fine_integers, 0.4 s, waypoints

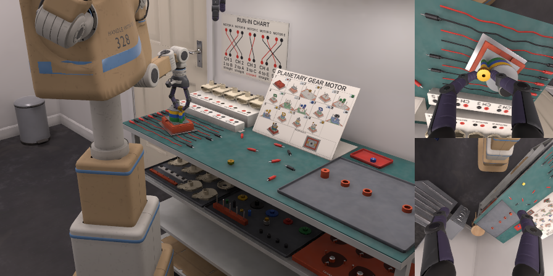R 385 -140 638, 0 0 -100, 0 100 0, 126, tips 0 -74 146, 0 74 147. L 127 564 119, 0 1 -100, -91 42 1, 20, tips 0 18 146, 0 -18 146. Base. Camera 529 -1328 809, -14 91 -40, 99 14 -1
38522,-13987,63822,-3,-31394,44,12610,0,-7439,14612,0,7365,14673,12713,56449,11931,-16891,26435,152,2012,0,1843,14585,0,-1829,14574,0,0,0

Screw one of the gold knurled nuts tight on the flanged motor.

38493,-14007,63832,-2,-31400,47,12610,0,-7436,14613,0,7360,14675,12742,56427,11969,-17026,26390,156,769,0,1855,14616,0,-1855,14601,-15,5,1
